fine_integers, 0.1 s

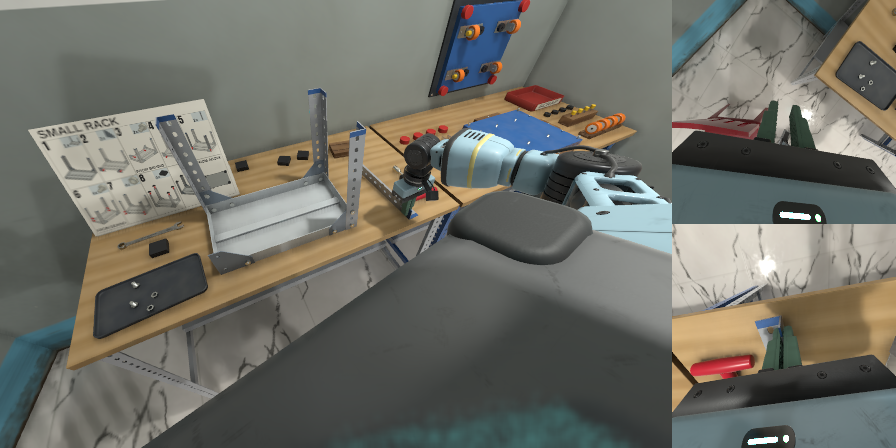R 442 -538 24, -1 -2 -100, 10 100 -2, 2. L 409 419 241, 33 8 -94, 25 -97 0, 18. Base. Head -35 49. Camera 126 -45 577, 54 -38 -75, -58 -82 0
44163,-53846,2392,-1544,-31278,256,222,40901,41911,24143,-30297,-3835,-5383,1784,0,0,0,-6164,8504

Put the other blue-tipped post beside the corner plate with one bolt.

44167,-53839,2390,-1550,-31273,236,0,40876,41911,24158,-30297,-3835,-5383,1784,17,-7,-2,-6161,8504
